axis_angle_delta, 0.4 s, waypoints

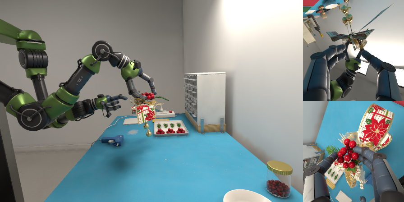R 764 -132 274, 42 -8 -91, -75 -60 -29, 40, tips 0 -47 145, 12 9 146, -12 12 148. L 645 -44 244, 86 -51 8, 46 83 33, 38, tips 0 28 145, 12 -27 147, -12 -27 147. Camera 808 -790 364, -3 99 -17, 100 2 -6

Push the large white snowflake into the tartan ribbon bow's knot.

right position: 0.0 -0.6 0.0; rotation: 0.92 -0.29 0.26 0.8; gripper: 2.5; thumb: 0.0 0.5 0.0; index: 0.0 -0.2 -0.1; middle: 0.0 -0.8 -0.3
left position: -0.8 -0.1 -0.1; rotation: 0.76 -0.50 0.41 19.3; gripper: 3.9; thumb: 0.0 0.0 0.0; index: 0.0 0.0 0.0; middle: 0.0 0.0 0.0
